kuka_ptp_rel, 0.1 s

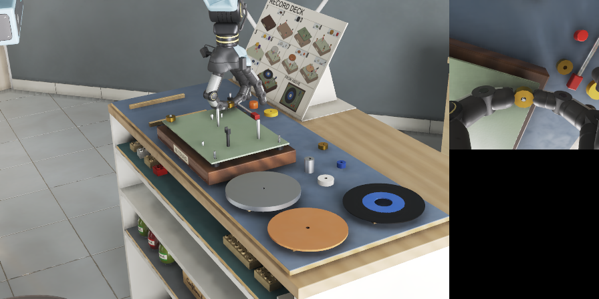R joints 32 82 58 103 -89 57 39, 684 112 75, 0 0 -100, 87 49 0, 20, tips 0 -23 157, 30 97 175, 0 20 160, -30 98 175. Torso joints 755. Base. Camera 291 -1661 795, 19 89 -42, 97 -22 -4

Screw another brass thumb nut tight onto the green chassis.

PTP_REL {A1 -0.03, A2 -0.09, A3 -0.05, A4 0.00, A5 0.08, A6 -0.02, A7 8.83}
GRIP(4.3)
SET_middle({middle_x 0.0, middle_y -1.0, middle_z 0.0})
SET_ring({ring_x 0.0, ring_y -1.2, ring_z 0.1})
